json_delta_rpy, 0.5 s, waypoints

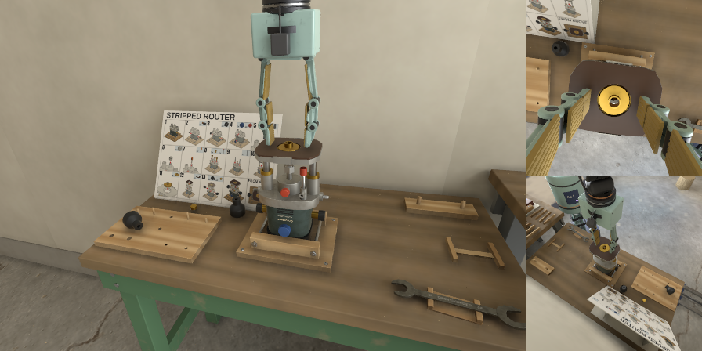R 859 -5 1052, 0 0 -100, -84 -54 0, 74. Base. Camera 397 441 1276, 70 -55 -45, -64 -76 -6

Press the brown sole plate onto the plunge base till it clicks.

{"arm": {"position": {"x": 0.0, "y": 0.0, "z": -4.0}, "rotation": {"roll": 0.2, "pitch": 0.1, "yaw": 0.0}, "grip": 0.40}, "base": {"forward": -0.2, "left": -0.1, "turn_left": 0.0}}
